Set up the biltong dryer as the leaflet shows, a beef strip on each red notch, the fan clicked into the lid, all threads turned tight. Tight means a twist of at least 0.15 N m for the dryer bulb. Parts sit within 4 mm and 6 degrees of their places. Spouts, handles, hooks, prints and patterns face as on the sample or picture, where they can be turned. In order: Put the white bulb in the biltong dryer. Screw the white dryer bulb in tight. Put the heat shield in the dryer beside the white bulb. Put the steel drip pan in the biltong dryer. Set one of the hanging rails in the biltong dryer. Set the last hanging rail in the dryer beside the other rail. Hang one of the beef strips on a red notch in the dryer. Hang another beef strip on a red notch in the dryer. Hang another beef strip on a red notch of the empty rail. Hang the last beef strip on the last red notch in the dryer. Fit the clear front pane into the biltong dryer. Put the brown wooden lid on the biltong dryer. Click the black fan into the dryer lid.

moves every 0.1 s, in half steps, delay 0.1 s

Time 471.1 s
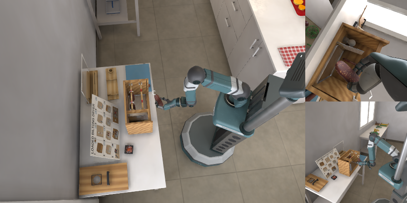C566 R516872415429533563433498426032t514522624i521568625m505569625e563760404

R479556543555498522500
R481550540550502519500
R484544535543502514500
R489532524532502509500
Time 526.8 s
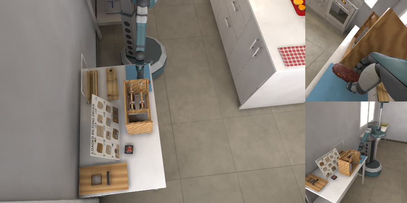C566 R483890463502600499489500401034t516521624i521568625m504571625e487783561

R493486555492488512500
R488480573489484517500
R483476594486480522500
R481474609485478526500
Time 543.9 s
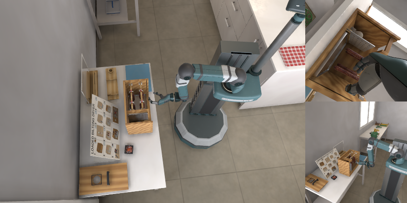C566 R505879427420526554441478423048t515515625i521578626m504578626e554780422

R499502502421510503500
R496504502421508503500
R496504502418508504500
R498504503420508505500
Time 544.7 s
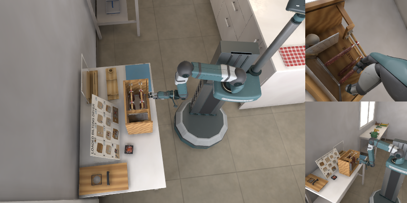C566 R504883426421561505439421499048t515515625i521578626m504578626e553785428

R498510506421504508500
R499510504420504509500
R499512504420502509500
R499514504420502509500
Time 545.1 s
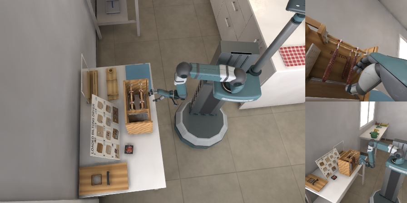C566 R504884426417550473444431546048t515515625i521578626m504578626e552792431

R499514504420500509500
R498514503420498509500
R498514503422498509500
R498514503427496509500
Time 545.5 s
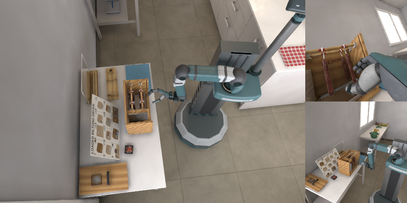C566 R503886426415521451447465577048t515515625i521578626m504578626e551801431

R499514502435496508500
R499512502448496506500
R500506500463496505500
R500504500476498503500
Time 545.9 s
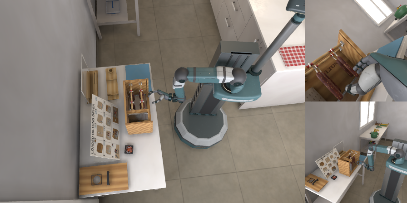C566 R503888425417495445445494584048t515515625i521578626m504578626e551807431

hold
hold
hold
R509486504t500506500i500494500m500494500
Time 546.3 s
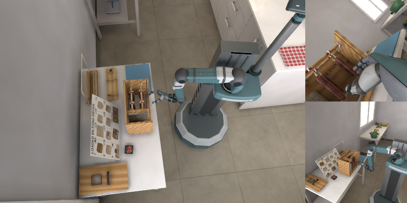C566 R503888426417492445445498583048t515515625i521578626m504578626e551808431

R521468504500502500500
R533446508i500493500m500494500
R540428512497504501500t500505500i500495500m500494500
R539412516497504501500t500505500
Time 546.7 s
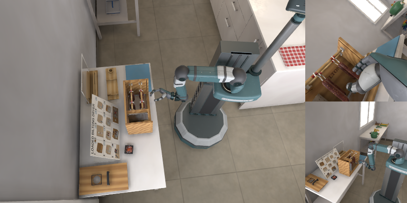C566 R509877427416492447446499584035t515521625i521571626m504571626e551798432

R531402518499504502500t500504499i500495499m500498499
R517394518499504502500t500502500i500499500m500499500
R500392519499504502500t500501500
R481396521497504501500i500501500
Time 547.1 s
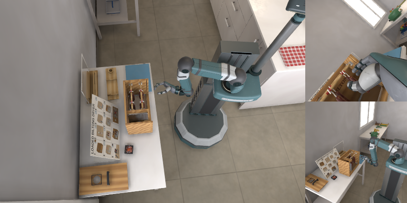C566 R513855432414492450449500586028t515525624i521568626m504569626e555776435

R467400521497504501500
R462414518
R462432514499502502500
R471454512
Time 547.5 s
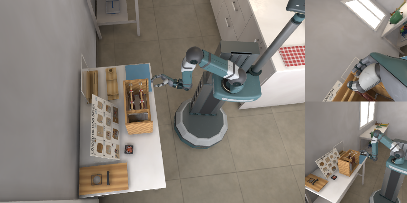C566 R506837435413491451451501587028t515525625i521568625m504568626e564756435

R480470508
R489486505
hold
hold
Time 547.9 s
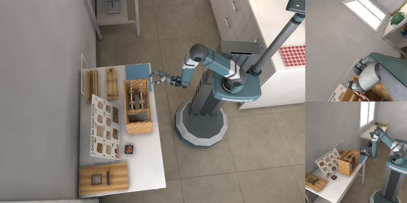C566 R503833436413491452452501588028t515525625i521568625m504568626e567752435

hold
B504500500
B517500500
B533500500
B544500501
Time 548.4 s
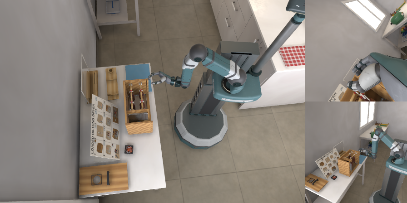C566 R503833433413491452452501588028t515525625i521568625m504568626e566752429

B547500501
B541500501
B527500500
B512500498
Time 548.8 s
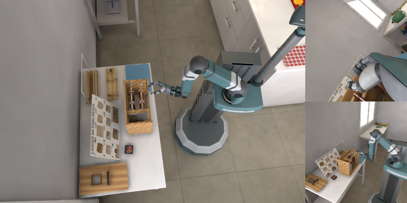C566 R501833413413491452452500588028t515525625i521568625m504568626e565752412

B508500489
B515500473
R501500496 B527499457
R500500493 B537498444
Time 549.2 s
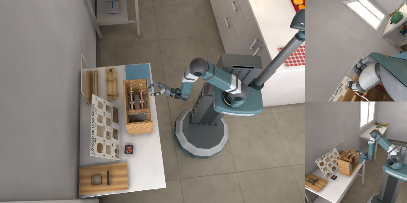C566 R501833415411491455455501589028t515525625i521568625m504568626e565752411

R500500500 B544498435
R501500503500500500500 B546497431
B547497429
B544497433
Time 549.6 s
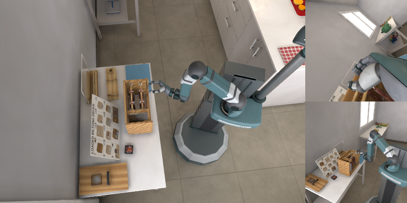C566 R501833423404491475475501597028t515525625i521568625m504568626e562752406

R499500502 B540498441
B532498452
B522499467
R502500501 B511499483
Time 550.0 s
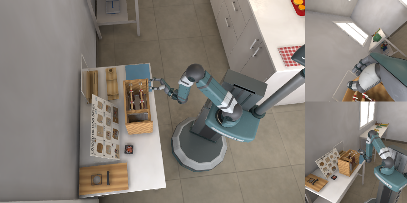C566 R501833429401491491491500600028t515525625i521568625m504568626e559752403

hold
R500500500
hold
hold
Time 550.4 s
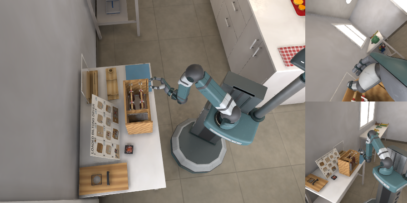C566 R501833430401491493493501600028t515525625i521568625m504568626e559753402

hold
hold
R500518500
R499542497
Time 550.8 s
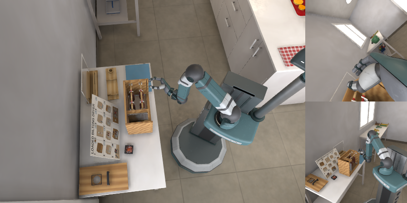C566 R501833430401491493493501600028t515525625i521568625m504568626e558754403

R499570497
R498594499500500500500
R499610497
R499618497
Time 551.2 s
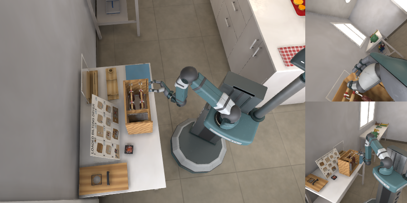C566 R501847430401491492492500600028t515525625i521568625m504568626e552766406

R501620498500500500500
R501618498
R502606497
R502592497
